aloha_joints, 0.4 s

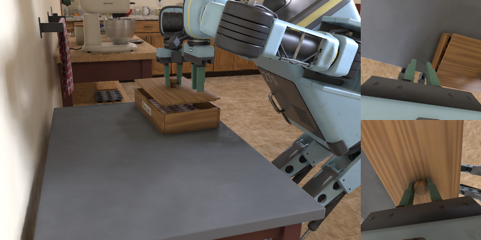R joints 132 50 -88 126 -81 93 -23, 421 -196 126, 0 1 -100, -99 -16 -1, 33. L joints 139 25 -86 118 -74 92 -77, 395 56 169, 0 0 -100, 16 -99 0, 24. Torso joints 291. Base. Camera 651 1035 416, -19 -92 -33, -98 20 0
[2.423, 0.432, -1.508, 2.055, -1.285, 1.612, -1.348, 0.22, 2.311, 0.872, -1.536, 2.191, -1.416, 1.626, -0.404, 0.30, 0.291, 0.000, 0.000, 0.000]

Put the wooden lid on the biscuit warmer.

[2.423, 0.432, -1.508, 2.056, -1.285, 1.613, -1.348, 0.22, 2.295, 0.876, -1.541, 2.199, -1.430, 1.617, -0.406, 0.16, 0.291, 0.000, 0.000, 0.000]
